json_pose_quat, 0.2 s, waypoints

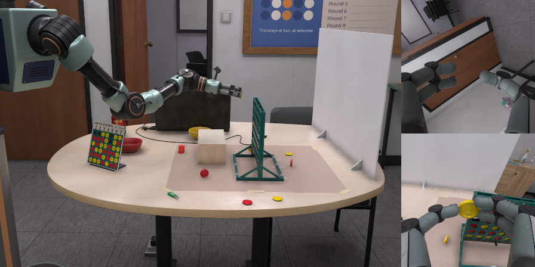R 693 -533 265, 47 -85 -23, -83 -51 22, 22, tips 0 -21 130, 12 16 129, -12 21 131. L 603 462 488, 76 50 -42, -57 19 -80, 32, tips 0 25 130, 12 -24 131, -12 -24 131. Base. Camera -770 -1266 570, 81 51 -28, 54 -84 0
{"right": {"position": [0.693, -0.533, 0.265], "rotation": [0.377, 0.715, -0.319, 0.495], "gripper": 0.022, "thumb": [0.000, -0.021, 0.130], "index": [0.012, 0.016, 0.129], "middle": [-0.012, 0.021, 0.131]}, "left": {"position": [0.603, 0.462, 0.488], "rotation": [0.524, -0.623, 0.566, -0.131], "gripper": 0.032, "thumb": [0.000, 0.025, 0.130], "index": [0.012, -0.024, 0.131], "middle": [-0.012, -0.024, 0.131]}, "base": [0.000, 0.000, 0.000]}

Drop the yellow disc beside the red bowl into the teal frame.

{"right": {"position": [0.689, -0.596, 0.287], "rotation": [0.410, 0.654, -0.283, 0.569], "gripper": 0.007, "thumb": [0.000, -0.016, 0.127], "index": [0.012, 0.015, 0.129], "middle": [-0.012, 0.014, 0.129]}, "left": {"position": [0.603, 0.461, 0.488], "rotation": [0.520, -0.623, 0.568, -0.134], "thumb": [0.000, 0.026, 0.129], "index": [0.012, -0.023, 0.131], "middle": [-0.012, -0.023, 0.131]}, "base": [0.000, -0.001, 0.000]}
